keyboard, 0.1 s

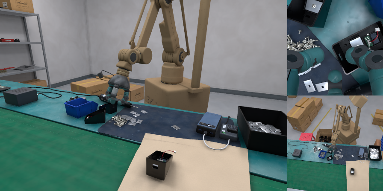R -133 275 743, -27 91 -33, 5 35 94, 36, tips 0 -29 120, 24 14 119, -25 14 119. Camera 342, 1 32 95, 100 -2 0

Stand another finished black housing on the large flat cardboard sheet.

> f5 w1 x2 thumb 0 2 0 index -1 -1 0 middle 1 -1 0
